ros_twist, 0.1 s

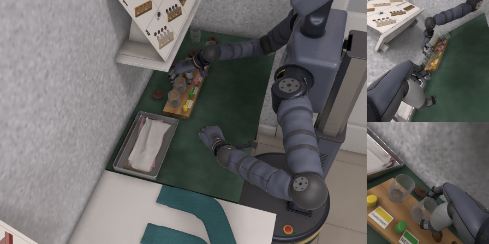R 552 -51 72, 17 4 -98, 95 24 18, 45, tips 15 15 124, 24 75 125, 6 76 125, -10 43 56, -22 41 51. L 299 270 157, 21 -27 -94, -57 74 -35, 40, tips 15 -19 124, 21 -74 125, 4 -74 126, -13 -75 122, -28 -77 110. Base. Camera 67 1087 1372, 24 -57 -79, -94 -33 -5

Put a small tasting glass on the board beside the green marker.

right_twist: {linear: {x: 0.003, y: 0.002, z: 0.013}, angular: {x: 0.00, y: 0.00, z: 0.00}}
right_gripper: {position: 0.030}
right_thumb: {thumb_x: -0.005, thumb_y: -0.055, thumb_z: 0.010}
right_index: {index_x: 0.005, index_y: 0.028, index_z: 0.005}
right_middle: {middle_x: 0.000, middle_y: 0.029, middle_z: 0.014}
right_ring: {ring_x: 0.000, ring_y: 0.000, ring_z: 0.000}
right_little: {little_x: 0.000, little_y: 0.000, little_z: 0.000}
left_twist: {linear: {x: 0.000, y: 0.000, z: 0.000}, angular: {x: 0.00, y: 0.00, z: 0.00}}
left_gripper: {position: 0.040}
left_thumb: {thumb_x: 0.000, thumb_y: 0.000, thumb_z: 0.000}
left_index: {index_x: 0.000, index_y: 0.000, index_z: 0.000}
left_middle: {middle_x: 0.000, middle_y: 0.000, middle_z: 0.000}
left_ring: {ring_x: 0.000, ring_y: 0.000, ring_z: 0.000}
left_little: {little_x: 0.000, little_y: 0.000, little_z: 0.000}
cmd_vel: {linear: {x: 0.000, y: 0.000}, angular: {z: 0.00}}
